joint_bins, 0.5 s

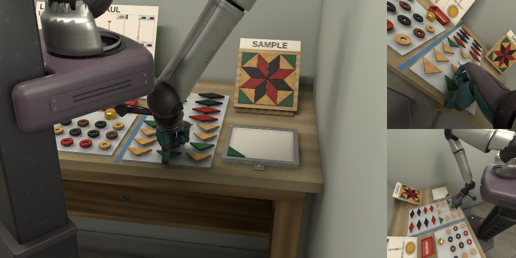R joints 18 83 8 130 -31 -56 -41, 288 77 4, 0 0 -100, 71 71 0, 17, tips 16 24 106, 17 67 108, 6 43 73, -10 40 65, -22 39 59. Torso joints 900. Base. Camera -315 -735 608, 57 68 -46, 76 -65 0

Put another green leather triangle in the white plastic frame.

128 114 138 139 157 123 134 37 129 129 128 128 127 127 128 128 127 128 128 126 129 129 127 128 128 128 128
